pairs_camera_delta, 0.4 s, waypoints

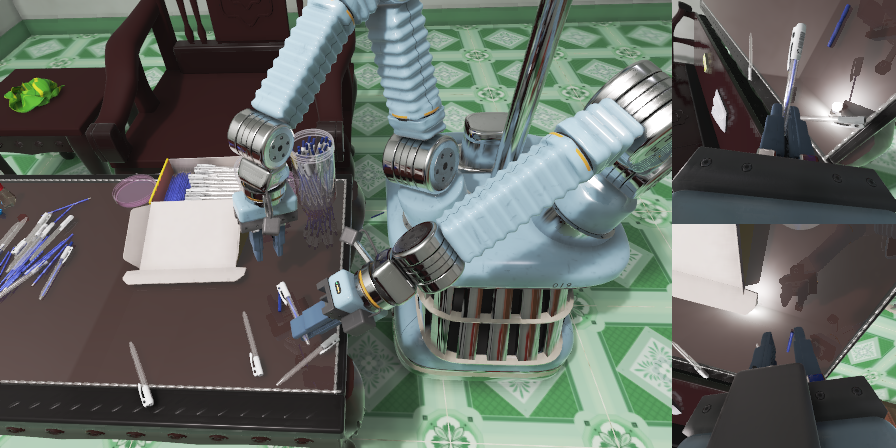R -121 44 773, -6 74 66, 91 -23 34, 26. L -49 157 656, -76 51 40, 61 37 70, 8. Camera 672, -4 -68 -73

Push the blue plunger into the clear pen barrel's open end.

R: position x=+4 y=+14 z=-10 rotation rx=+0.3 ry=-18.6 rz=-17.9 | L: position x=+34 y=-6 z=+0 rotation rx=+11.4 ry=-4.7 rz=-8.1 grip=-8
